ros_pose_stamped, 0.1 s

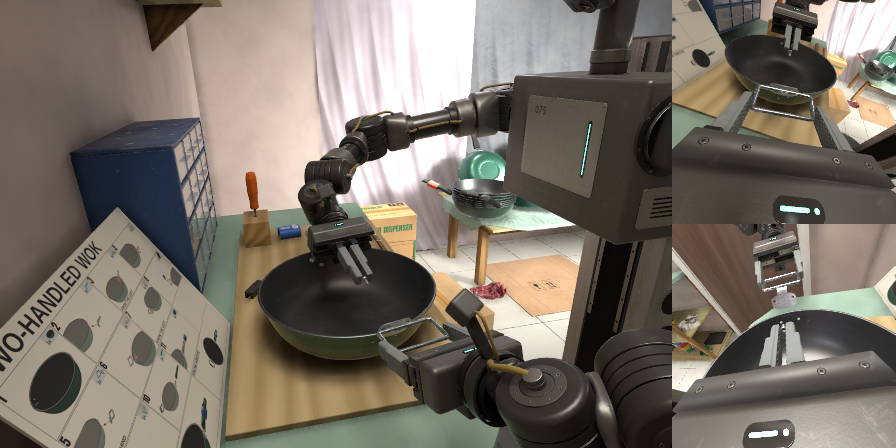R 566 134 145, -19 93 -32, 98 20 0, 7. L 533 313 137, 18 -94 -29, -98 -19 0, 85. Base. Camera 701 727 475, -15 -92 -36, -98 18 -5
right_pose: {position: {x: 0.5664, y: 0.1344, z: 0.1451}, orientation: {x: -0.516, y: -0.627, z: -0.369, w: 0.453}}
right_gripper: {position: 0.0074}
left_pose: {position: {x: 0.5330, y: 0.3130, z: 0.1374}, orientation: {x: 0.620, y: -0.512, z: 0.458, w: 0.379}}
left_gripper: {position: 0.0847}
base: {forward: 0.0000, left: 0.0000, turn_left: 0.000}

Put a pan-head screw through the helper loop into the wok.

right_pose: {position: {x: 0.5637, y: 0.1563, z: 0.1149}, orientation: {x: -0.517, y: -0.626, z: -0.370, w: 0.452}}
right_gripper: {position: 0.0000}
left_pose: {position: {x: 0.5329, y: 0.3129, z: 0.1376}, orientation: {x: 0.620, y: -0.512, z: 0.458, w: 0.379}}
left_gripper: {position: 0.0748}
